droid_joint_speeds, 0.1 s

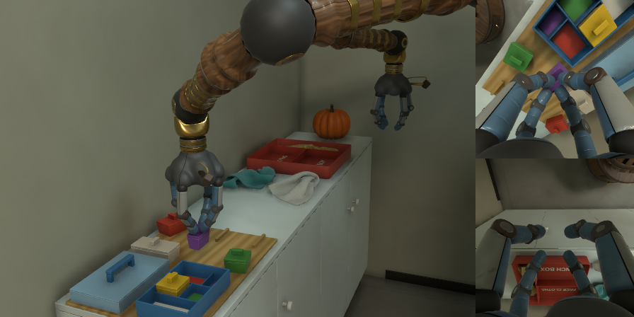R joints -17 78 112 129 114 81 19, 372 -529 947, 0 0 -100, 70 71 0, 51, tips 0 -35 179, 35 0 179, 0 35 179, -35 0 179. L joints 59 83 -115 99 78 -66 -45, 648 368 894, 1 0 -100, -1 100 0, 22, tips 0 21 178, 13 0 179, 0 -21 179, -13 0 179. Torso joints 444. Base. Camera 59 1326 1391, 43 -86 -29, -90 -44 -4

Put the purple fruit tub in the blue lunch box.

[0.00, 0.00, 0.00, 0.00, 0.00, 0.00, 0.00, 0.74, 0.000, 0.000, 0.000, 0.000, 0.000, 0.000, 0.000, 0.000, 0.000, 0.000, 0.000, 0.000, 0.30, 0.04, -0.07, 0.25, -0.09, 0.02, -0.03, 0.96, 0.000, 0.000, 0.000, 0.000, 0.000, 0.000, 0.000, 0.000, 0.000, 0.000, 0.000, 0.000, 0.000, 0.000, 0.000, 0.00]
